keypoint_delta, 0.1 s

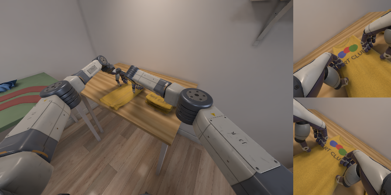R -79 418 588, -18 98 11, 37 -4 93, 38, tips 15 20 124, 21 73 125, 4 74 125, -12 74 122, -28 76 109. L -186 415 666, 15 98 -9, -65 3 -76, 38, tips 15 -21 124, 21 -73 125, 4 -73 125, -13 -73 122, -27 -76 110. Base. Head 9 40. Camera 454, 0 64 77, 100 0 0

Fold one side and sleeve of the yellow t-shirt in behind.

R500505499499500496502500504t500500500i500500500m500500500r500500500l500500500 L500506500503500503497500497t500500500i500500500m500500500r500500500l500500500 B500500500
